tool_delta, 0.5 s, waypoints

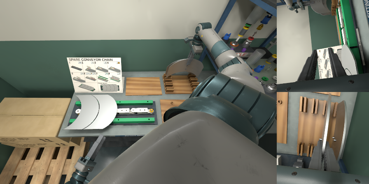R 390 615 722, 0 100 1, 0 -1 100, 6. L -204 689 174, 41 -2 91, 1 100 2, 30. Base. Head -43 54. Camera 852, 0 81 58, 100 0 0

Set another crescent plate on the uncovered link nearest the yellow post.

R500500482500500500494 L500500500 B500500500
